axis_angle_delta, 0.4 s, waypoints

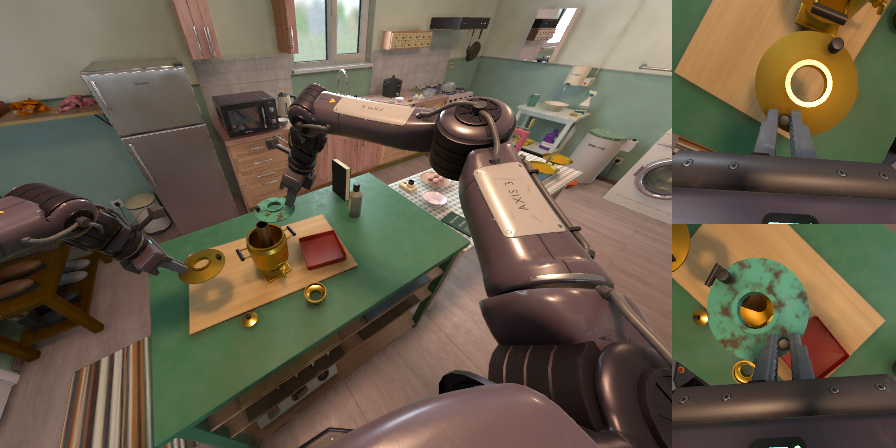R 672 -155 291, 24 26 -93, 74 -67 0, 12. L 642 172 199, 16 -32 -93, -90 -44 0, 12. Base. Camera 134 -36 682, 66 -33 -67, -44 -90 0

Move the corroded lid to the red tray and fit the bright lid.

right position: -2.3 -7.5 -0.5; rotation: 0.02 0.02 -1.00 15.8; gripper: 0.0
left position: 0.6 -4.9 7.6; rotation: -0.01 -0.02 1.00 6.9; gripper: 0.0
base: 0.0 0.0 0.0
